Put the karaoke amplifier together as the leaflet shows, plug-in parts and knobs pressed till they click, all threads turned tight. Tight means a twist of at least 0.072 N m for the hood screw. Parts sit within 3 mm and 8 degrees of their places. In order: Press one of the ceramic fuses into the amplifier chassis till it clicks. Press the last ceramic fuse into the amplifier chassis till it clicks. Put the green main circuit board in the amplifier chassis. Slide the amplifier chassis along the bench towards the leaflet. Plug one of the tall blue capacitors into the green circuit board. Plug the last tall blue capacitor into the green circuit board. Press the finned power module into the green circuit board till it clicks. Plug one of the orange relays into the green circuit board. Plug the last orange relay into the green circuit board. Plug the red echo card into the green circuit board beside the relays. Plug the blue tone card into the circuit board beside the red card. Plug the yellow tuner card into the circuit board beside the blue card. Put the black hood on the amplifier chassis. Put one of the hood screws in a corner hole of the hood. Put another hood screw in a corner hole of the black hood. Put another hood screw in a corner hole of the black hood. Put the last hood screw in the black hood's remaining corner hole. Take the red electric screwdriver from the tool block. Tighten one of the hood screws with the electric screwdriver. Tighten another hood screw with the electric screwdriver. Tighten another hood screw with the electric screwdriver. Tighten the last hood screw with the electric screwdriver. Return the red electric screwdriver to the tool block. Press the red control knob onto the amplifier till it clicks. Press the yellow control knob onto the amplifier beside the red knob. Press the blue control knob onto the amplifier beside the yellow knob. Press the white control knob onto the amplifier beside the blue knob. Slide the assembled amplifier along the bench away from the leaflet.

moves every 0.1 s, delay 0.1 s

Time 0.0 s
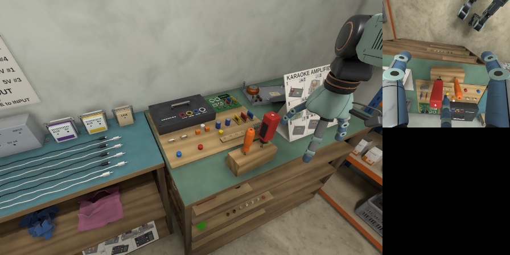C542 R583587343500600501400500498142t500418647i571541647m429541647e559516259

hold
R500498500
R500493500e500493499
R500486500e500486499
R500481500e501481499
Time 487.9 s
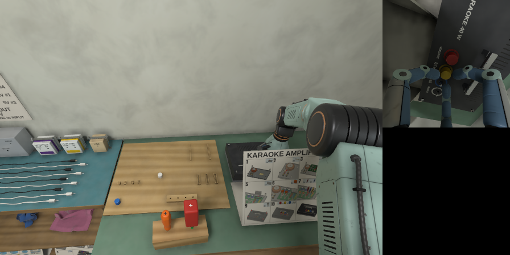C542 R591664387500600501513499599028t500478633i519511632m481511632e573557314

R487492504
R474497509
R461499513
R449500515
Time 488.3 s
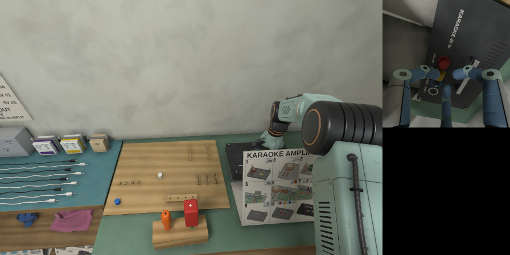C542 R581663390500600500513500599028t500478633i519511632m481511632e568557315

R441500515
R438501513
R438501511
R437501509
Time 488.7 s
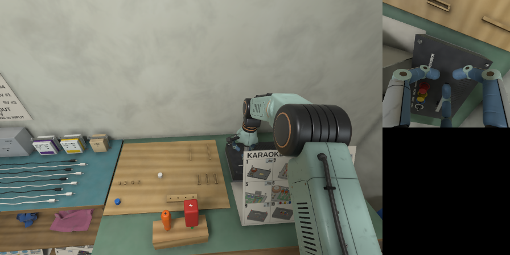C542 R554663396500600500513500599028t500478633i519511632m481511632e555561318

R438502505
R436502502
R437501500500500500500
R437502497
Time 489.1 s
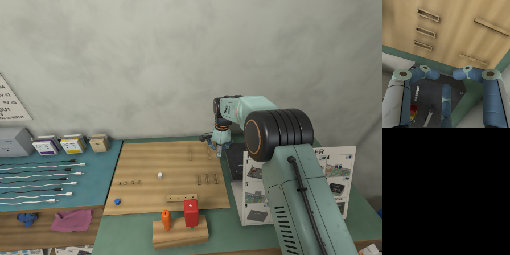C542 R526663397501600500513500599028t500478633i519511632m481511632e541565319

R437502494
R438503490
R438502488
R438503485
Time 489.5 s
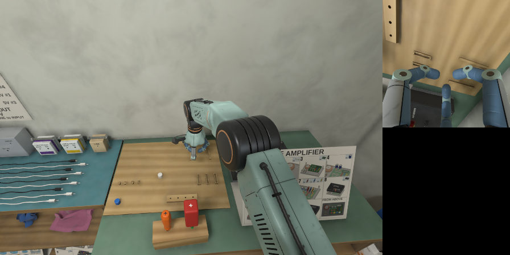C542 R499664393501600500513500599028t500478633i519511632m481511632e527570317

R439503481500501501500
R441503478
R442503475
R444504473500500500500
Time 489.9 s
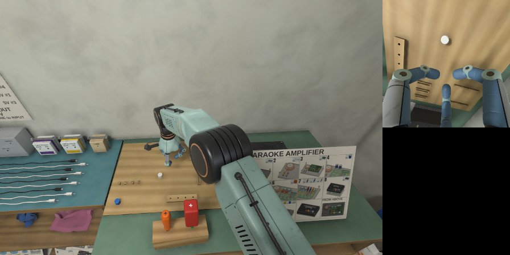C542 R472666383500600500514500599028t500478633i519511632m481511632e514573313

R445504471
R446505467
R448504465
R449505463
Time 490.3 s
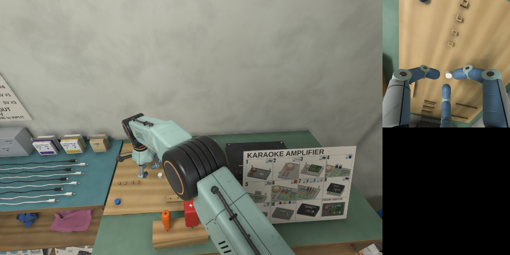C542 R448667369500600500514500599028t500478633i519511632m481511632e501576306

R451507462
R455507463
R460508465
R471508472
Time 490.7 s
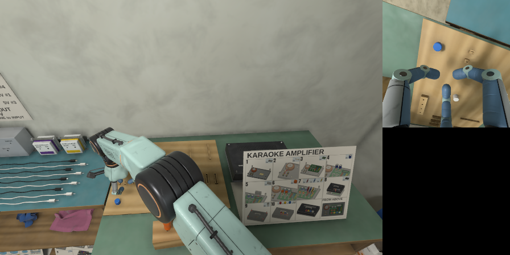C542 R429671352501600500514500599028t500478633i519511632m481511632e490580298

R481509482
R491512491
R497513497
R500508500
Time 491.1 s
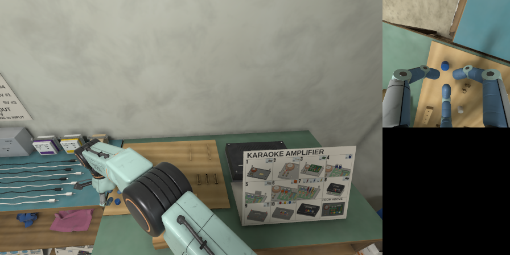C542 R423675347500600500515500599028t500478633i519511632m481511632e487583296

R500503500
hold
hold
R501507499
R502514499
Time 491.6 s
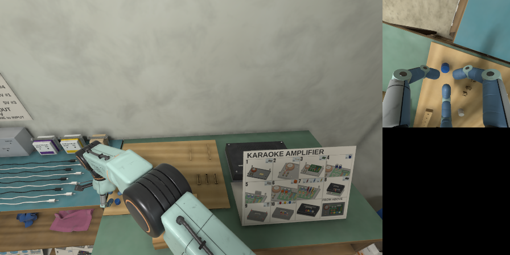C542 R424677347500600499514501599028t500478633i519511632m481511632e487584296

R502517499
R501516499
R501513500
R500509500
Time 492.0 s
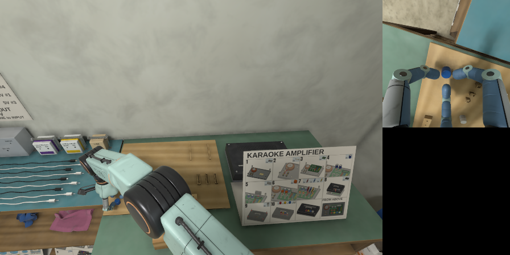C542 R424683346500600499514501599028t500478633i519511632m481511632e487588296

R500505500
hold
hold
Rt500505500i496498500m504497500
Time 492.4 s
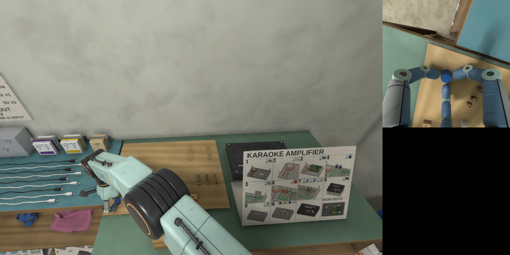C542 R424685347500600500514500599028t500478633i519511632m481511632e486588297

hold
Rt500505500i496498500m504497500
Rt500504500i496498500m504498500
Rt500504500i496498500m504498500
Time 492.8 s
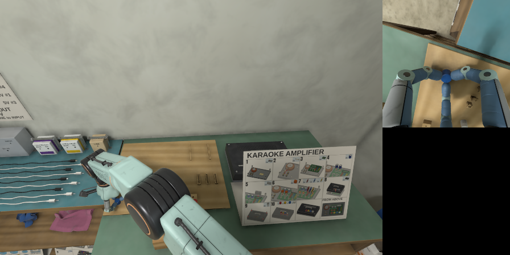C542 R424685347500600500514500599017t500484633i515508633m486508633e486588297

Rt500499500i496498500m501500500
Rt500502497i497498497m504498497
Ri496497496m505497496
Rt500503498i496498497
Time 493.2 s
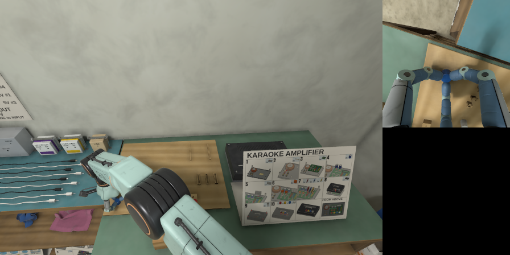C542 R424685347500600500514500599016t500484632i514508632m486508632e486588297

hold
Ri495498497m505497497
Rt500504498m506497496
Ri494497496m507496496
R500499500t500505497i493496495m507496495
R500490500i492496495m508495494
R500480501t500506497m509495494
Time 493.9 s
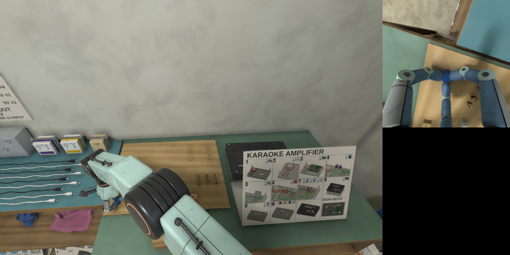C542 R424685346500600499514501599016t500484632i514508632m486508632e487587296

R501476501i491495494
R504477503m509494493
R512477512t500506496m510494493
R522479521500501500500
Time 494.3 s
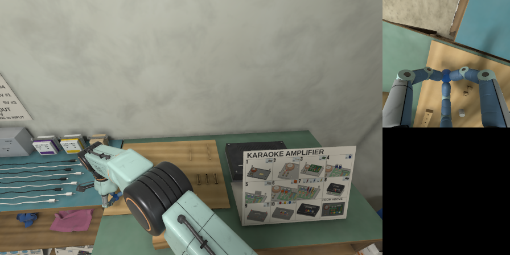C541 R426674348500600500514500599015t500484632i514508632m486508632e489580297

R533482529t500507496
R541484535i490495493
R545486536
R549488536
